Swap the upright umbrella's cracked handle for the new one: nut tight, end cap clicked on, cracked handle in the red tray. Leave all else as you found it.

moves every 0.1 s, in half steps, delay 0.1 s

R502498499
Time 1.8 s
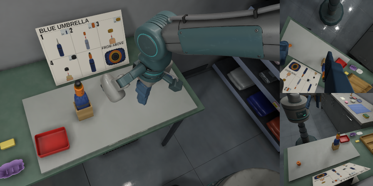C558 R520640330499600500427500431090e582527276

B505500500
B517501500
B532502500
B544503500
B549503500
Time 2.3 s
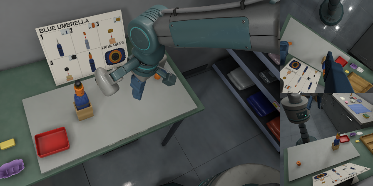C558 R515640336499600500427499431090e577528281

B547503500
B538503500
B523502500
hold
hold
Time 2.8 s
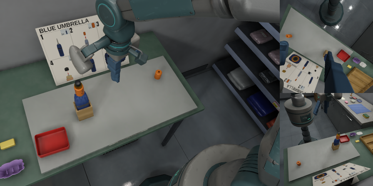C558 R500641349499600500427500431090e563527293

hold
hold
hold
R489510505494518512460
R480524509487540523460
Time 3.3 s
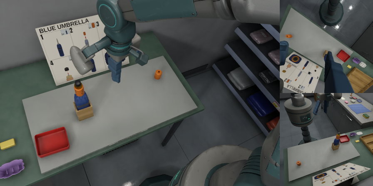C558 R500641348499600500427499432090e562527294

R463548521479562534460
R446566530475578541460
R438570533472590541500
R439562532470594538500
R446548527465594534500
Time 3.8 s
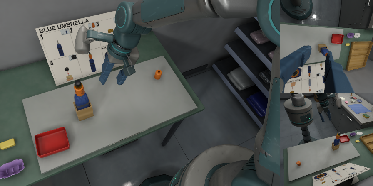C558 R488654355465593491407465490042e559532305

R454540525458596531500
R460530523453594530500
R464524522451592531500
R469518522450592530500
R473516521448590531500
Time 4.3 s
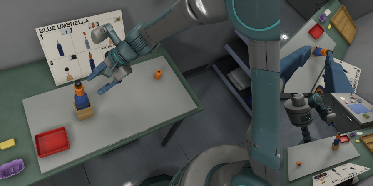C558 R477664362437577498445457572042e554539316

R476514521449588532500
R478514525453586530500
R483514524460576527500
R484514519467562523500
R487514514480542516500
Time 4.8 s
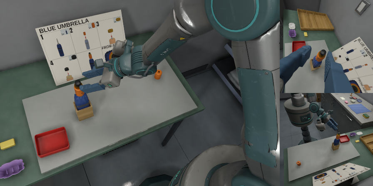C558 R471668368424562520518490598042e549544320

R488510508487526509500
R495506503495512503500
R498500501
hold
hold
